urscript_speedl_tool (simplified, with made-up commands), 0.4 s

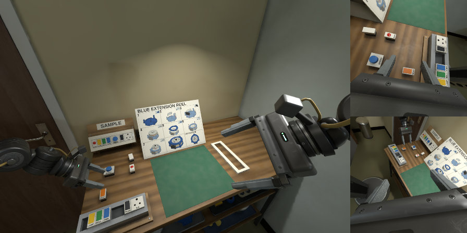R 130 228 222, -69 66 31, 3 -40 92, 110. L -312 504 367, 63 74 22, 34 -1 -94, 67. Base. Camera 612, 0 49 87, 100 0 0

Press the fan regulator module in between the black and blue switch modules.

right: speedl(in_tool([0.000, 0.000, 0.000, 0.00, 0.00, 0.00]), a=5)
right: rq_move(0)
left: speedl(in_tool([-0.033, -0.213, 0.052, -0.03, 0.04, 0.05]), a=5)
left: rq_move(101)
set_base([0.000, 0.000, 0.000])
